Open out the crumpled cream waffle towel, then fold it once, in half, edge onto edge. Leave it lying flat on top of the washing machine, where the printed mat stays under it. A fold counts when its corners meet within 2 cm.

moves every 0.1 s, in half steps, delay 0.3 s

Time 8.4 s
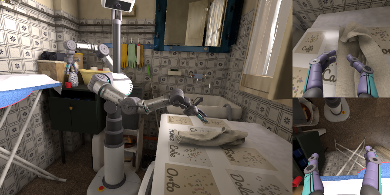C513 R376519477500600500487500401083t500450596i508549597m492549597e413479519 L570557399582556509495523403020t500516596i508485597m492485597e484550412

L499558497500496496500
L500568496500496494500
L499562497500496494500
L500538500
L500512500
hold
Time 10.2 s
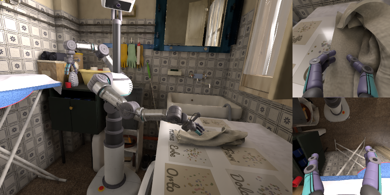C513 R376519477500600500487500401083t500450596i508549597m492549597e413479519 L570575398585552512500523403020t500516596i508485597m492485597e482556413

hold
L500500500t500501501
hold
hold
hold
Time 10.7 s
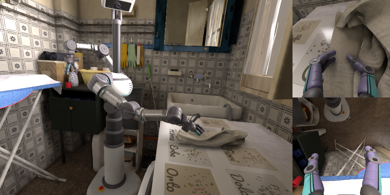C513 R376519477500600500487500401083t500450596i508549597m492549597e413479519 L570576398585552512500523403020t500516596i508485597m492485597e482556413

L497500516499500502500
L492500534498500504500
L489500547500502506500t500501500
L487500557500502506500
L485500565501502509500
L484500569501502509500t500499500
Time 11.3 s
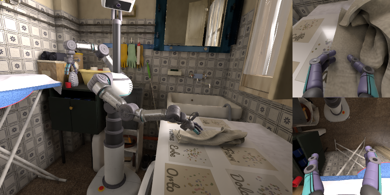C513 R376519477500600500487500401083t500450596i508549597m492549597e413479519 L568575405583554511498522402021t500517596i508485597m492485597e480561416

L482502575498502510500t500498500
L480502578500504511500
L481500581500504511500t500498500
L481500581500502511500t500498500
L482502579500502511500
